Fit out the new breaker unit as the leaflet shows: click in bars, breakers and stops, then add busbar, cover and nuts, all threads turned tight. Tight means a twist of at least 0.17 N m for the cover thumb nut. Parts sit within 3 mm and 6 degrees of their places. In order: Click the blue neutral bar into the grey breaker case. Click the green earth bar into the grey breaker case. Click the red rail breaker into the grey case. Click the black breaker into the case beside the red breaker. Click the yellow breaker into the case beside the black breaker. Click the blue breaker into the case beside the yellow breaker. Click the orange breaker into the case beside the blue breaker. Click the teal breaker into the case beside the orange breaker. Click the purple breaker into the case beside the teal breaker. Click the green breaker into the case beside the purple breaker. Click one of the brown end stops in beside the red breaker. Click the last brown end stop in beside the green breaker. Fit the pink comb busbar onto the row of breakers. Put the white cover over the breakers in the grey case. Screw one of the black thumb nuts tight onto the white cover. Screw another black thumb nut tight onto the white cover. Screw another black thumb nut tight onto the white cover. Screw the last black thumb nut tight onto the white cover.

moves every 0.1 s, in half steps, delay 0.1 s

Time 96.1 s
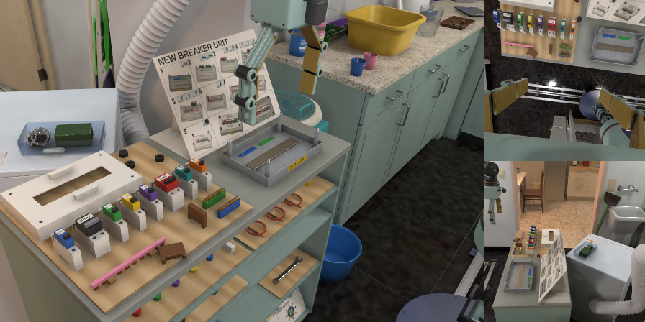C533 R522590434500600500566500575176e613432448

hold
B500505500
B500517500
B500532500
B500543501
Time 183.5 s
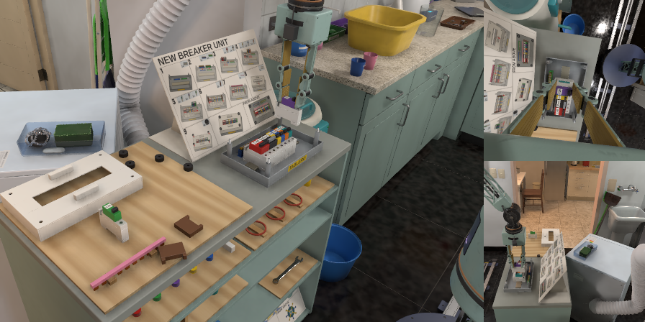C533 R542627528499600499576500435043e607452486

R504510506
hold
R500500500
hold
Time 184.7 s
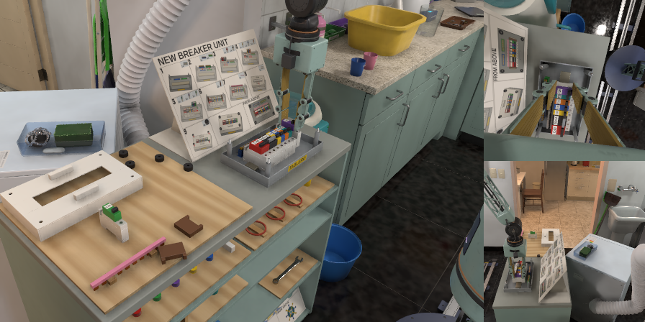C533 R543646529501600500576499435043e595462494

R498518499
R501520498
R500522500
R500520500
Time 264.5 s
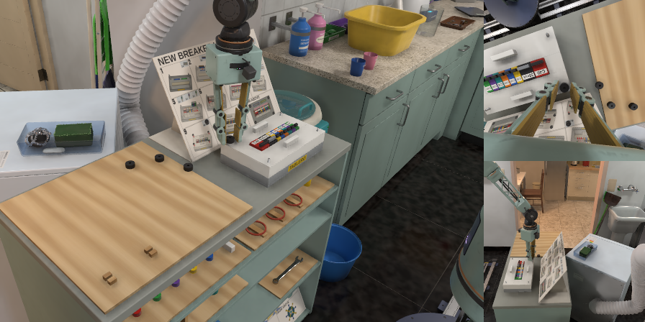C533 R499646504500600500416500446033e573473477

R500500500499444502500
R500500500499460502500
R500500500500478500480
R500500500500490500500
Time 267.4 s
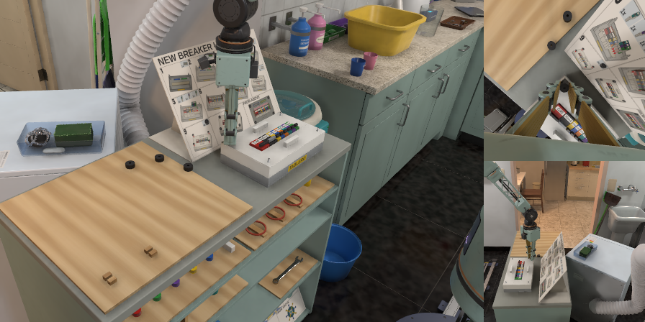C533 R499646504500600500517500599023e573473477

R499500502499578502500
R497500501500578500500
R498500499500578500500
R497500501500580500500
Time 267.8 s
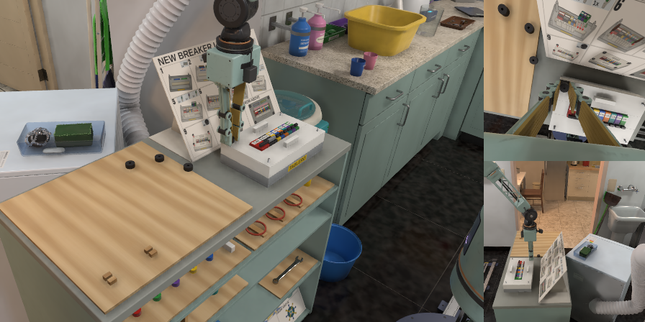C533 R499646504500600500570500571023e573473477

R499500502500580500500
R499500502499578502500
R499500502499578502500
R499500502500580500500
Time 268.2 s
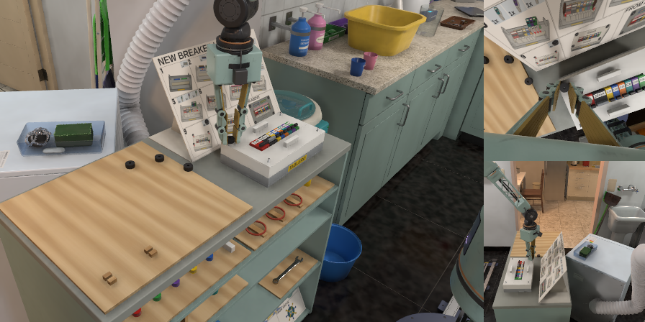C533 R499646504500600500598500518023e573473477

R499500502500580500500
R499500502500580500500
R499500502500578500500
R499500502500578500500
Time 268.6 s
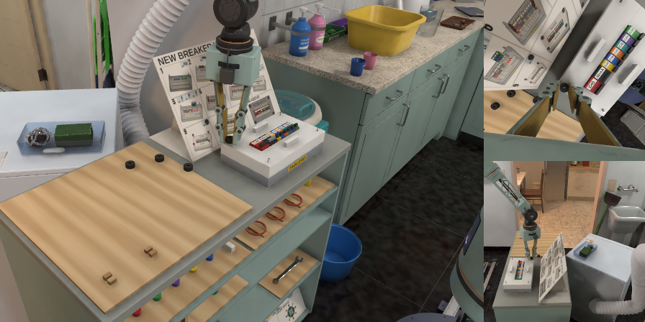C533 R499646504500600500591500458023e573473477

R500500500500580500500
R500500500500580500500
R500500500500578500500
R499500502500578500500
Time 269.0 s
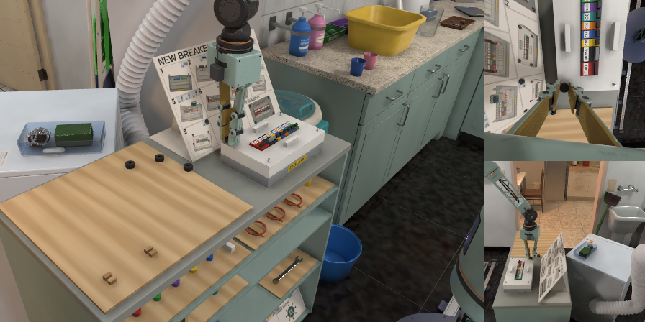C533 R499646504500600500550500414023e573473477

R500500500500576500500
R500500500500568500500
R500500500500558500500
R500500500500540500500
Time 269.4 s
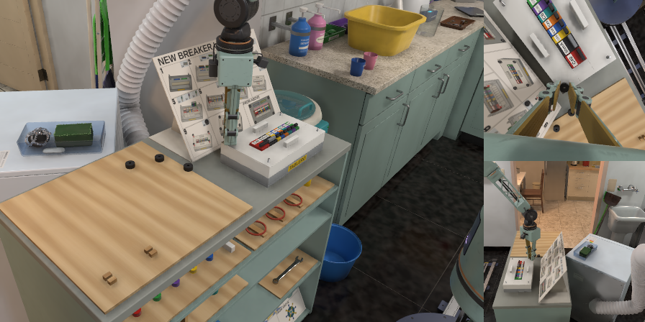C533 R499646504500600500500500400023e573473477

R500500500500524500510
hold
hold
hold
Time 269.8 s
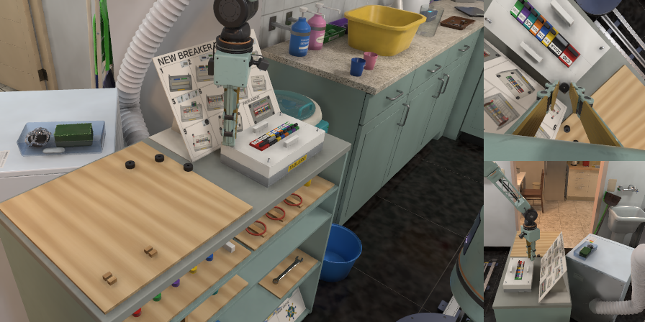C533 R499646504500600500489500401033e573473477

hold
hold
R500500500500466500500
R500500500500432500500
R500500500500422500500
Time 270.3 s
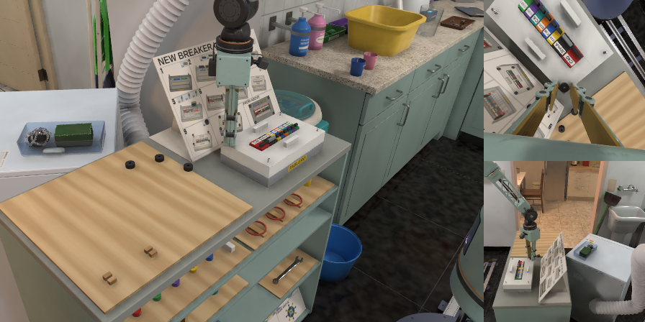C533 R499646504500600500515500401033e573473477

R500500500500420500500
R500500500500420500500
R500500500500420500500
R500500500500422500500
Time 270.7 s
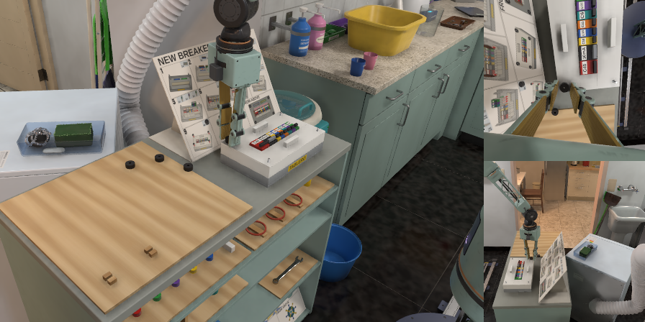C533 R499646504500600500570500428033e573473477

R500500500500422500500
R500500500500422500500
R500500500500420500500
R500500500500420500500
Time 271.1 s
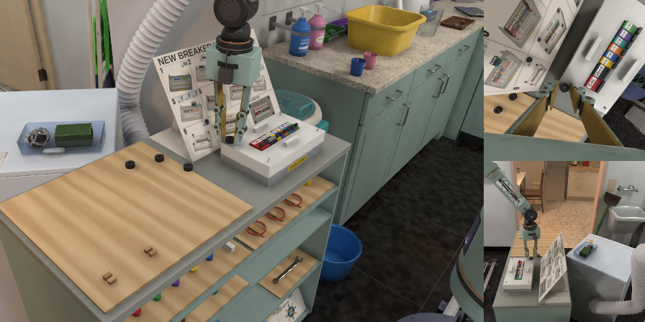C533 R499646504500600500598500481033e573473477

R500500500500422500500
R500500500500422500500
R500500500500422500500
R500500500500422500500
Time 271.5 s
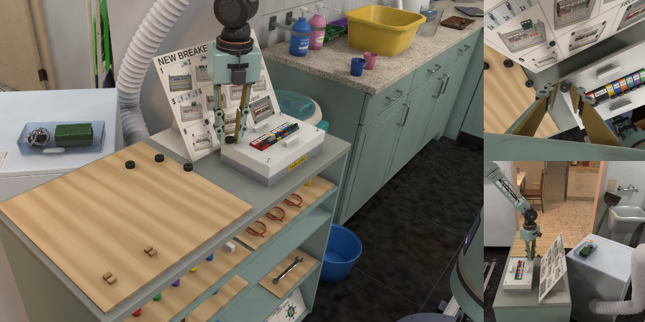C533 R499646504500600500591500541033e573473477

R500500500500422500500
R500500500500420500500
R500500500500420500500
R499500502500422500500
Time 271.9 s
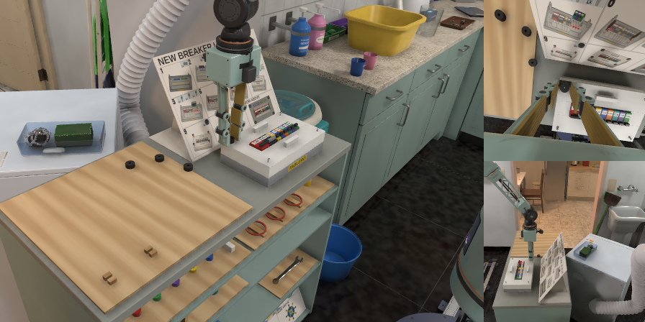C533 R499646504500600500551500586033e573473477

R499500502500422500500
R500500500500420500500
R501500498502420501500
R500500500502422501500
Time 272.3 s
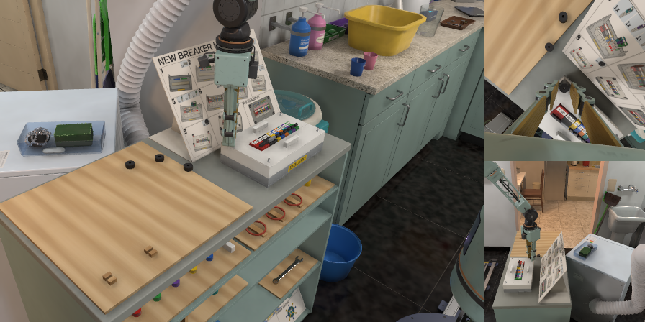C533 R499646504500600500492500600033e573473477

R500500500500422500500
R500500500500422500500
R500500500500420500500
R500500500500420500500
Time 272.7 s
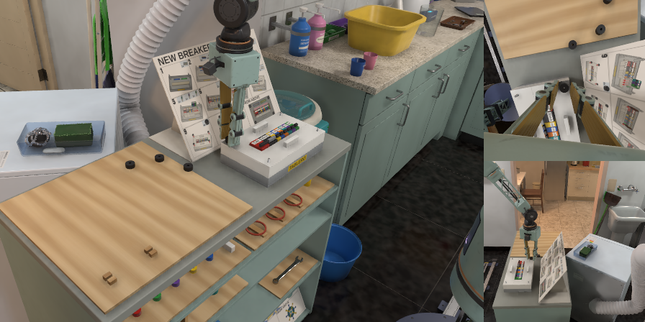C533 R499646504500600500436500577033e573473477

R500500500500422500500
R502500501500422500500
R500500500500422500500
R500500500500422500500
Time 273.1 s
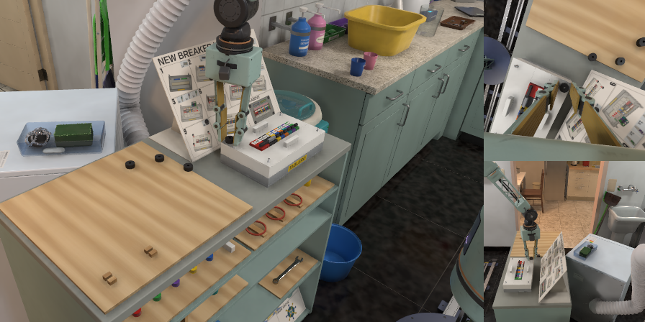C533 R499646504500600500404500527033e573473477

R500500500500420500500
R500500500500420500500
R500500500500422500500
R500500500500422500500
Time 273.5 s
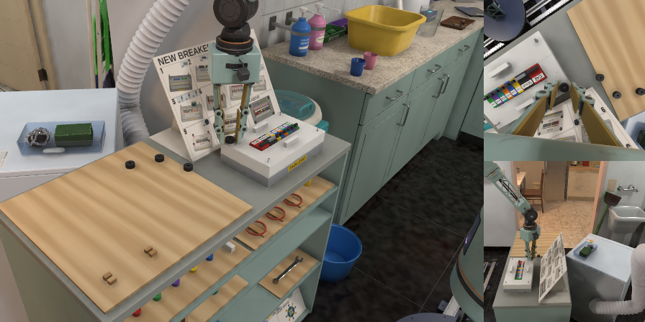C533 R499646504500600500406500466033e573473477

R500500500500424500500
R500500500500432500500
R500500500500444500500
R500500500500460500500
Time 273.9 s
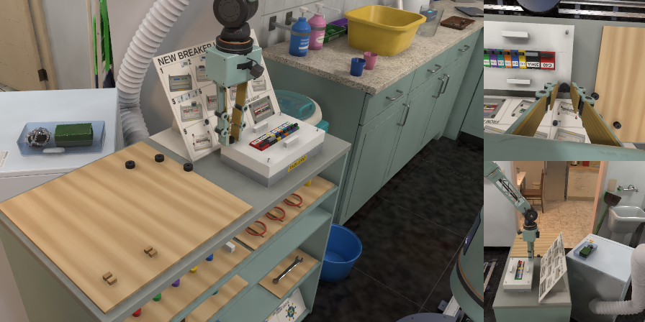C533 R499646504500600500435500424033e573473477

R500500500500476500480
hold
hold
hold
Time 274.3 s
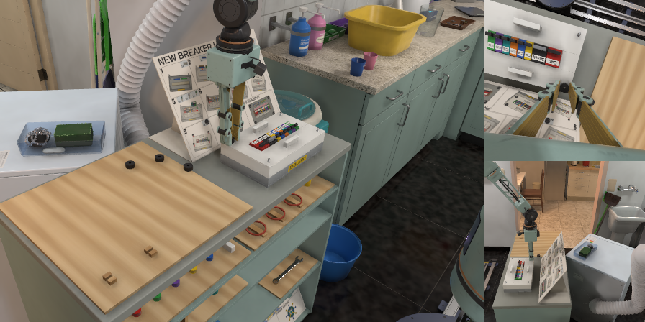C533 R499646504500600500444500417024e573473477

hold
hold
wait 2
R500500500500534500500
R500500500500568500500
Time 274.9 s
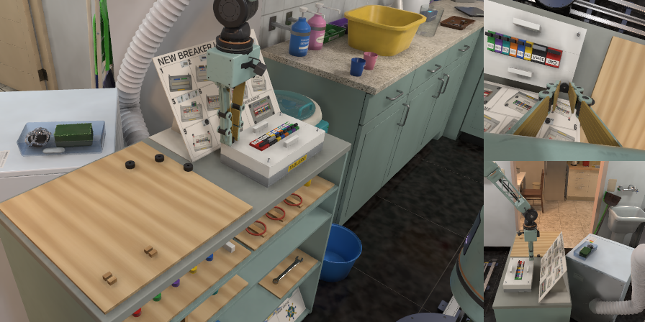C533 R499646504500600500435500424023e573473477

R500500500500578500500
R500500500500578500500
R500500500500580500500
R500500500500580500500
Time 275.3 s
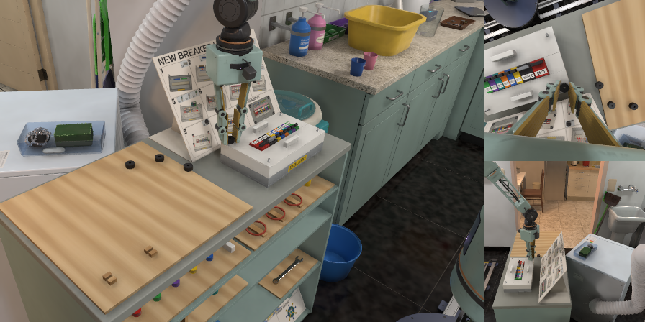C533 R499646504500600500403500475023e573473477

R500500500500578500500
R500500500500578500500
R500500500500580500500
R500500500500580500500
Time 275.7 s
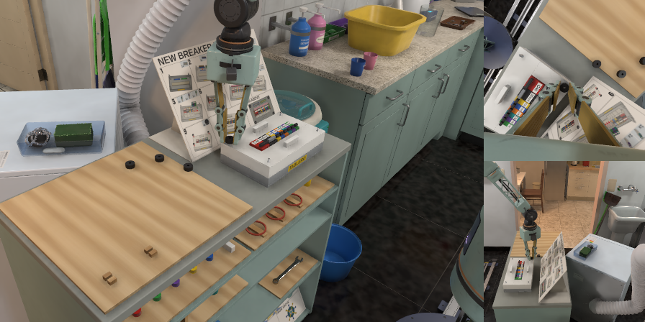C533 R499646504500600500406500535023e573473477

R500500500500578500500
R500500500500578500500
R500500500500578500500
R500500500500580500500
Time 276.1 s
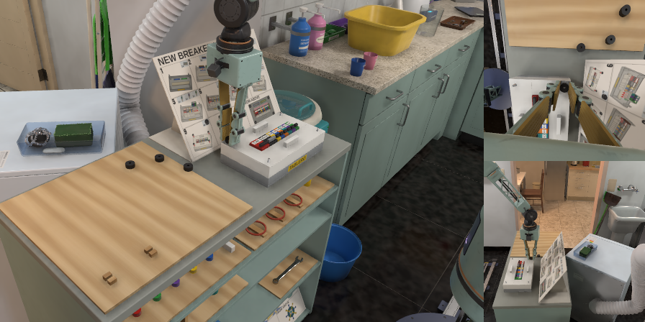C533 R499646504500600500443500582023e573473477

R500500500500580500500
R500500500500578500500
R500500500500578500500
R500500500500578500500
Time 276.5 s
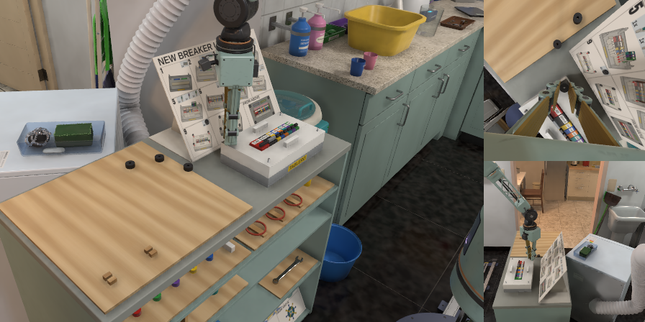C533 R499646504500600500501500600023e573473477

R500500500500578500500
R500500500500580500500
R500500500500580500500
R500500500500578500500
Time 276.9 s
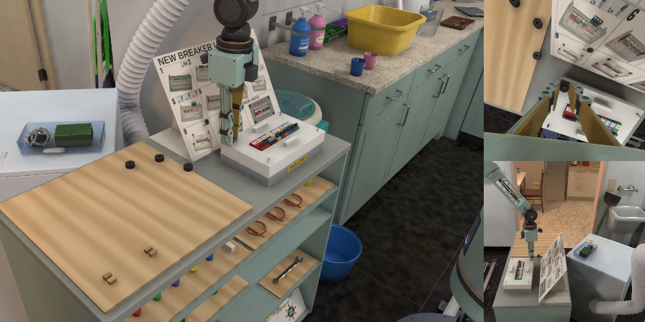C533 R499646504500600500559500581023e573473477

R500500500500578500500
R500500500500580500500
R500500500500580500500
R500500500500578500500
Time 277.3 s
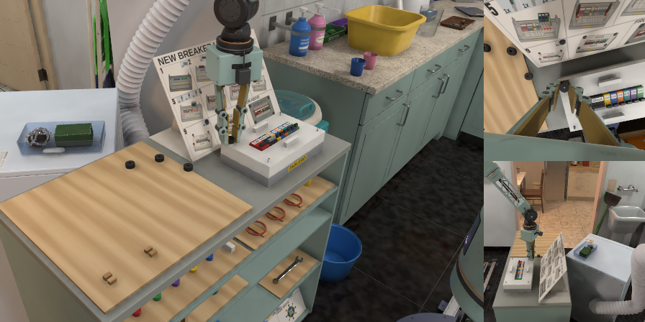C533 R499646504500600500595500532023e573473477

R500500500500578500500
R500500500500580500500
R500500500500580500500
R500500500500578500500
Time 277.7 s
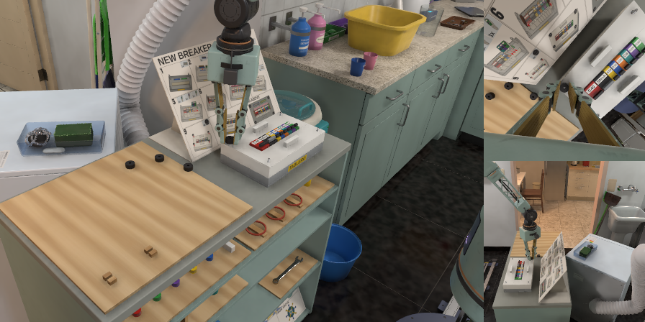C533 R499646504500600500596500472023e573473477

R500500500500578500500
R500500500500580500500
R500500500500580500500
R500500500498578499500
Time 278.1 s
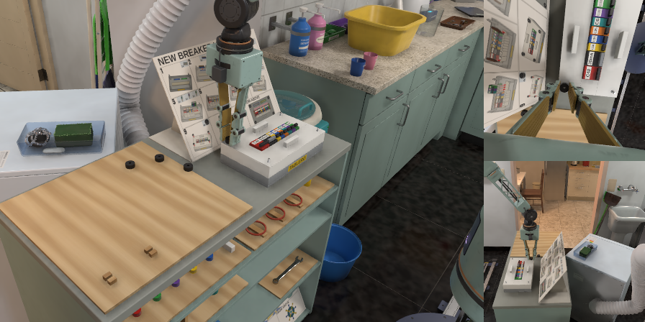C533 R499646504500600500562500422023e573473477

R500500500498578499500
R500500500500576500500
R500500500500568500500
R500500500500556500500
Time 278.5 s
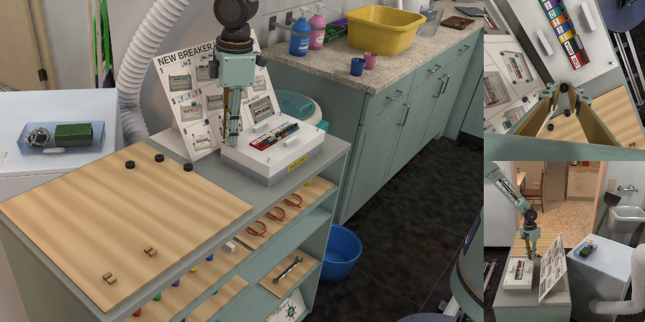C533 R499646504500600500510500401023e573473477

R500500500500540500500
R500500500500524500510
R500500500500510500500
hold
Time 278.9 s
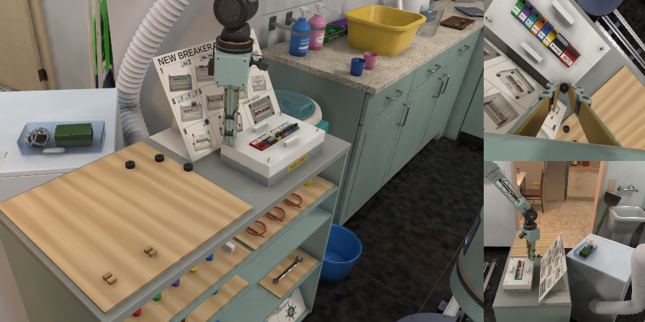C533 R499646504500600500489500401027e573473477

hold
hold
hold
R500500500500466500500
R500500500500432500500
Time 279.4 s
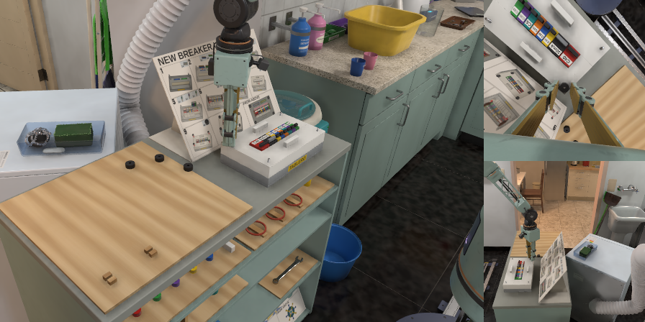C533 R499646504500600500500500400033e573473477

R500500500500420500500
R500500500500420500500
R500500500500422500500
R500500500500422500500
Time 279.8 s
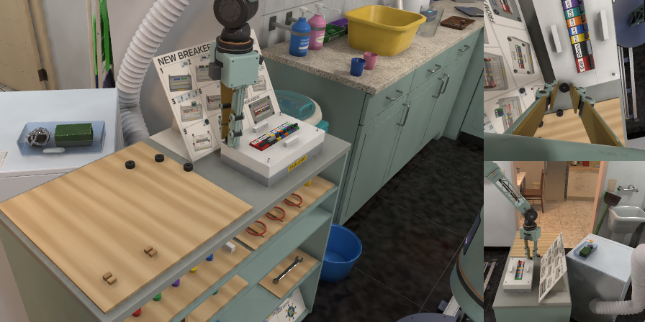C533 R499646504500600500557500418033e573473477

R500500500500420500500
R500500500500420500500
R500500500500422500500
R500500500500422500500
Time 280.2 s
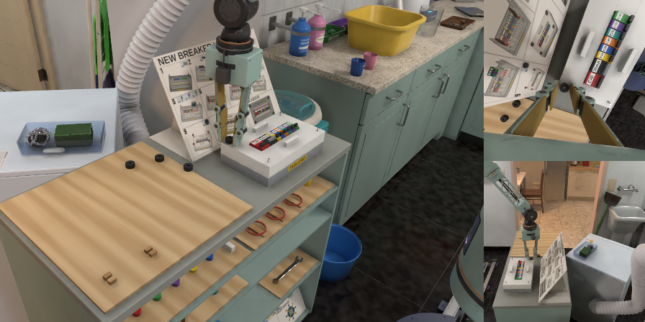C533 R499646504500600500594500466033e573473477

R500500500500422500500
R500500500500422500500
R500500500500420500500
R500500500500420500500
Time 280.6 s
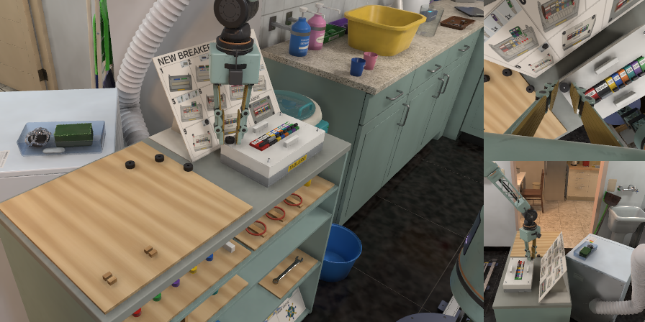C533 R499646504500600500596500527033e573473477

R500500500500422500500
R500500500500422500500
R500500500500422500500
R500500500500420500500
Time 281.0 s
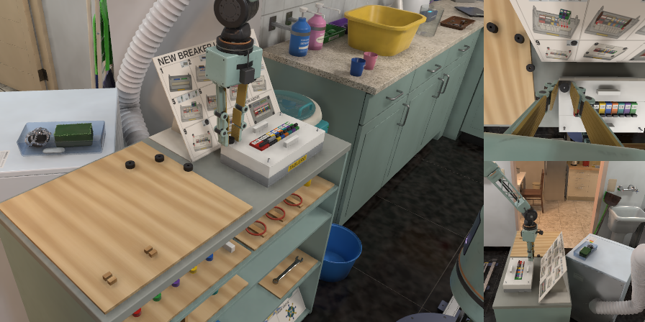C533 R499646504500600500564500577033e573473477

R500500500500420500500
R499500502500422500500
R499500502500422500500
R500500500500422500500
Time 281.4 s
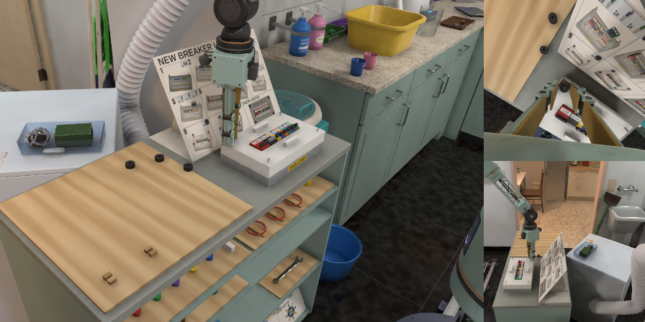C533 R499646504500600500508500600033e573473477

R500500500502420501500
R500500500502420501500
R500500500500422500500
R500500500500422500500
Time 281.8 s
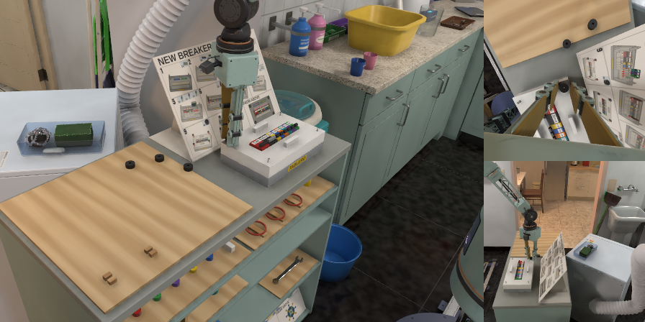C533 R499646504500600500449500586033e573473477

R500500500500422500500
R501500498500422500500
R500500500500422500500
R500500500500420500500
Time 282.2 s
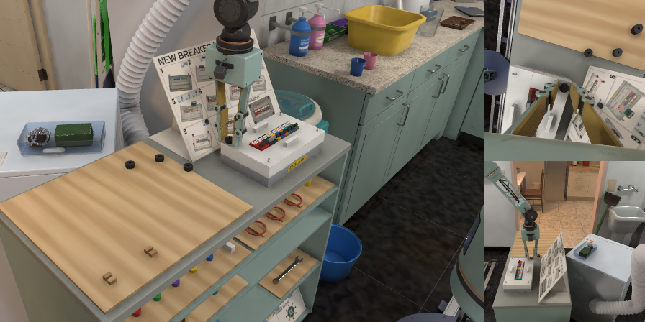C533 R499646504500600500409500541033e573473477

R500500500500420500500
R500500500500422500500
R500500500500422500500
R500500500500422500500
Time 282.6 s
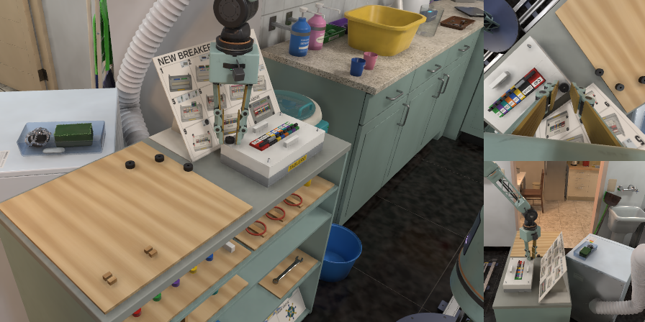C533 R499646504500600500402500481033e573473477

R500500500500422500500
R500500500500424500500
R500500500500430500500
R500500500500444500500
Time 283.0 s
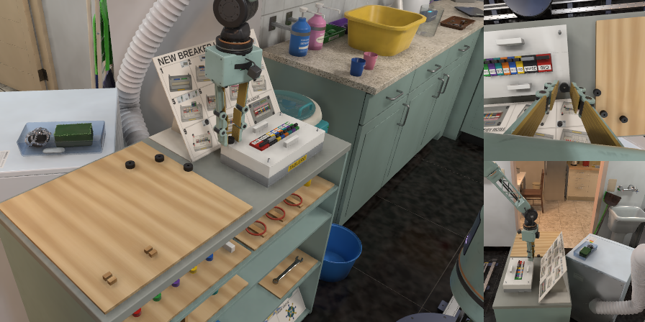C533 R499646504500600500428500430033e573473477

R500500500500462500500
R500500500500478500480
R500500500500490500500
hold
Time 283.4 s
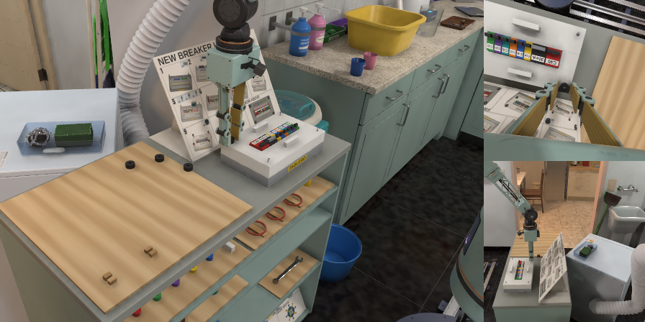C533 R499646504500600500444500417029e573473477

hold
hold
hold
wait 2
R500500500500534500500
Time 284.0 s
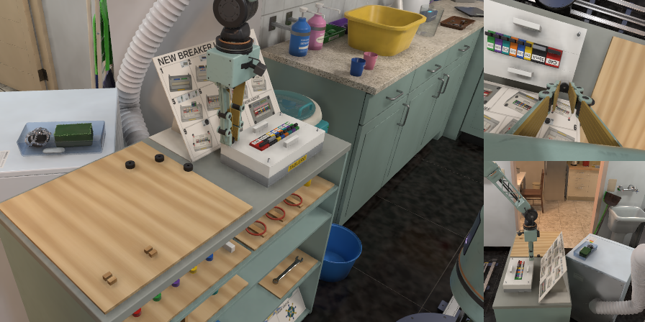C533 R499646504500600500444500417023e573473477

R500500500500568500500
R500500500500580500500
R500500500500578500500
R500500500500578500500
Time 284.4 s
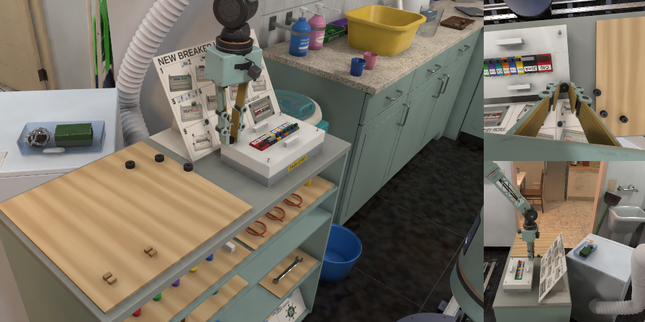C533 R499646504500600500412500453023e573473477

R500500500500580500500
R500500500500580500500
R500500500500578500500
R500500500500578500500
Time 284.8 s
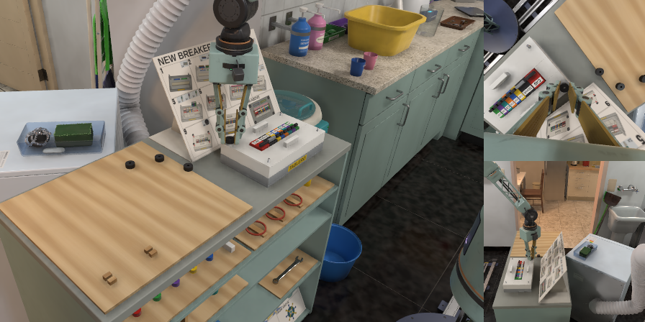C533 R499646504500600500400500505023e573473477

R500500500500580500500
R500500500500580500500
R500500500500578500500
R500500500500578500500
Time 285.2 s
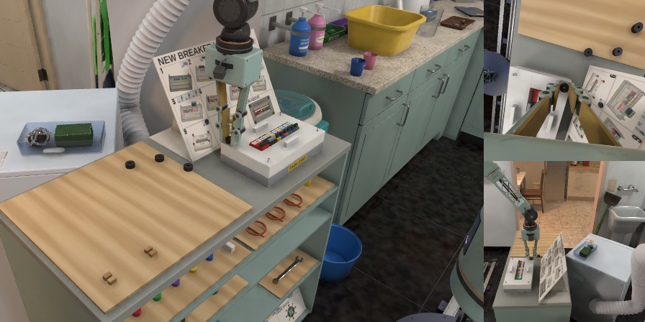C533 R499646504500600500426500567023e573474477

R500500500502580501500
R500500500502578501500
R500500500500578500500
R500500500499580502500
